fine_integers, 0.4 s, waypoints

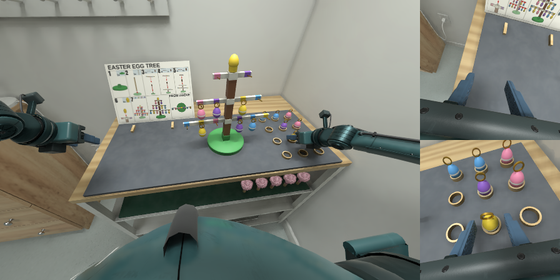R 518 -465 906, 75 -1 -67, -1 -100 0, 51. L 479 339 1027, 57 0 -82, -1 -100 0, 56. Base. Camera 110 -12 1342, 71 -10 -70, -14 -99 0
51844,-46464,90601,28666,-200,12826,5054,47865,33860,102650,30001,-116,9305,5598,0,0,0

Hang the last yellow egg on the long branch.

52665,-46380,90001,28638,-232,12851,5054,47786,33843,102558,29978,-295,9387,5598,26,8,1
